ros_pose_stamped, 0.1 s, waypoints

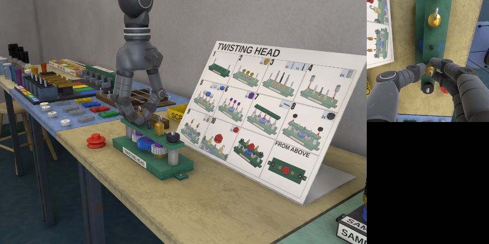R 602 73 98, 0 -1 -100, -99 -14 0, 5, tips 0 -14 175, 15 13 176, -15 15 177. Base. Camera 316 -657 334, 46 83 -31, 88 -48 0
pose: {position: {x: 0.6022, y: 0.0733, z: 0.0975}, orientation: {x: 0.755, y: -0.656, z: 0.006, w: 0.004}}
gripper: {position: 0.0053}
thumb: {thumb_x: 0.0000, thumb_y: -0.0138, thumb_z: 0.1751}
index: {index_x: 0.0152, index_y: 0.0127, index_z: 0.1764}
middle: {middle_x: -0.0152, middle_y: 0.0152, middle_z: 0.1772}
base: {forward: 0.0000, left: 0.0000, turn_left: 0.000}

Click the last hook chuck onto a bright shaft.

pose: {position: {x: 0.6022, y: 0.0733, z: 0.0875}, orientation: {x: 0.755, y: -0.656, z: 0.002, w: 0.003}}
gripper: {position: 0.0000}
thumb: {thumb_x: 0.0000, thumb_y: 0.0119, thumb_z: 0.1618}
index: {index_x: 0.0152, index_y: -0.0052, index_z: 0.1688}
middle: {middle_x: -0.0152, middle_y: -0.0073, middle_z: 0.1676}
base: {forward: 0.0001, left: 0.0001, turn_left: 0.001}
